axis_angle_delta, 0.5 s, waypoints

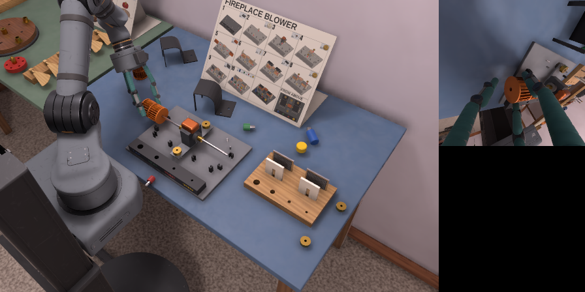R 410 192 52, -22 -53 -82, 91 -42 3, 64. Base. Camera -144 -595 940, 49 43 -76, 63 -78 -3

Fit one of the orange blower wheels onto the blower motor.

position: 0.0 -1.3 0.0; rotation: -0.78 -0.61 0.11 0.1; gripper: 5.4
